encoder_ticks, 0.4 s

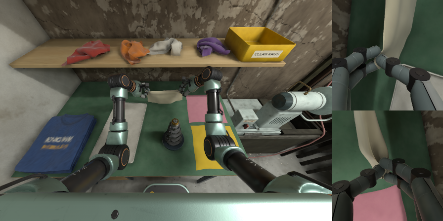R joints 37 -5 86 23 -92 9, 677 -99 939, 45 46 -76, 89 -13 45, 0, tips 0 -13 143, 12 -3 145, -12 1 142. L joints 30 -5 95 16 -91 6, 656 122 928, 52 -37 -77, -84 -10 -53, 0, tips 0 -8 141, 12 -18 146, -12 -20 145. Torso joints 661. Base. Head 0 52. Camera 130 0 1416, 62 0 -79, 0 -100 0
2470,1995,3024,2310,1006,2156,0,0,-13,143,12,-3,145,-12,1,142,2393,1988,3134,2234,1007,2117,0,0,-8,141,12,-18,146,-12,-20,145,661,0,0,2048,2049,2635

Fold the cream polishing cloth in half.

2463,1997,3029,2312,1008,2155,0,0,1,136,12,-15,138,-12,-4,140,2388,1988,3135,2234,1011,2115,0,0,-18,134,12,-4,141,-12,-12,142,661,0,0,2048,2049,2635
